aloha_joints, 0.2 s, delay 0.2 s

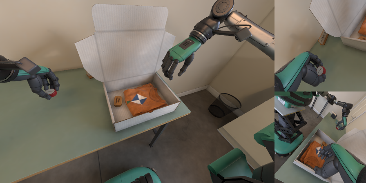R joints 93 84 -64 108 123 -92 -61, 410 -318 181, 0 -9 -100, -1 100 -9, 32, tips 15 23 124, 21 70 125, 4 70 125, -13 71 122, -28 72 109. L joints 81 59 -61 122 63 -79 39, 512 154 127, -1 3 -100, -94 34 2, 28, tips 15 -25 124, 21 -67 125, 4 -69 125, -13 -63 122, -28 -65 109. Torso joints 179. Base. Head -22 36. Camera 172 -32 421, 61 -30 -73, -37 -93 8
[1.412, 1.021, -1.056, 2.132, 1.093, -1.370, 0.686, 0.29, 0.015, -0.025, 0.124, 0.021, -0.067, 0.125, 0.004, -0.069, 0.125, -0.013, -0.063, 0.122, -0.028, -0.065, 0.109, 1.616, 1.469, -1.121, 1.893, 2.150, -1.598, -1.068, 0.33, 0.015, 0.023, 0.124, 0.021, 0.070, 0.125, 0.004, 0.070, 0.125, -0.013, 0.071, 0.122, -0.028, 0.072, 0.109, 0.179, 0.000, 0.000, 0.000, -0.385, 0.630]

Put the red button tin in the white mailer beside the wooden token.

[1.414, 1.020, -1.057, 2.134, 1.091, -1.373, 0.689, 0.14, 0.015, -0.034, 0.122, 0.021, -0.066, 0.125, 0.004, -0.063, 0.123, -0.013, -0.063, 0.122, -0.028, -0.065, 0.109, 1.615, 1.473, -1.121, 1.894, 2.152, -1.596, -1.071, 0.33, 0.015, 0.023, 0.124, 0.021, 0.071, 0.125, 0.004, 0.070, 0.125, -0.012, 0.071, 0.122, -0.028, 0.073, 0.109, 0.179, -0.049, -0.064, 0.006, -0.385, 0.630]
